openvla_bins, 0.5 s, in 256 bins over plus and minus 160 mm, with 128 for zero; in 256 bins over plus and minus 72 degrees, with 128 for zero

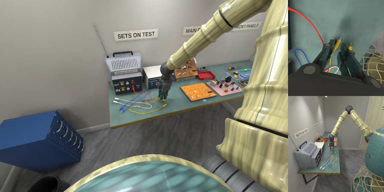R 140 1 797, 0 71 70, 29 67 -68, 21. Camera 614, 0 -71 -70

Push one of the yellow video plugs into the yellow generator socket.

123 135 134 128 140 139 58
